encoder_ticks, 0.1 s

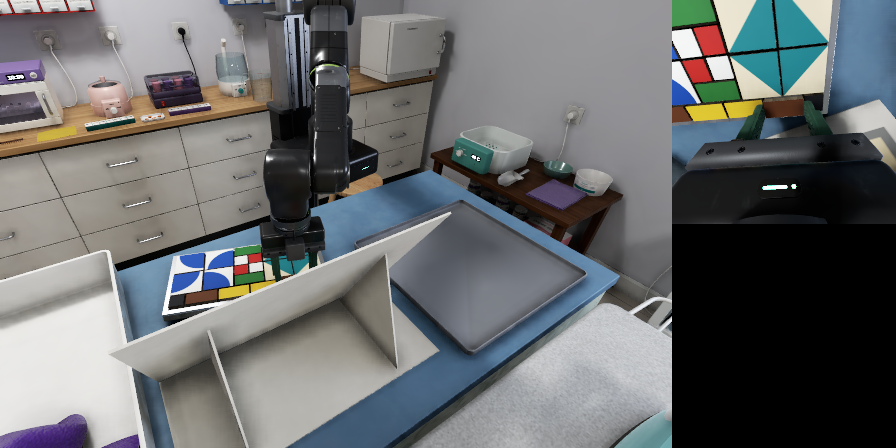R joints 39 57 64 0 59 -13, 499 -442 44, 0 0 -100, 45 89 0, 56. Torso joints 495. Base. Camera 944 -711 541, -62 52 -58, 64 77 1
2493,2692,2775,2047,2723,1905,56,495,0,0,2048

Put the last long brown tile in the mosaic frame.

2493,2695,2776,2047,2719,1905,53,495,0,0,2048
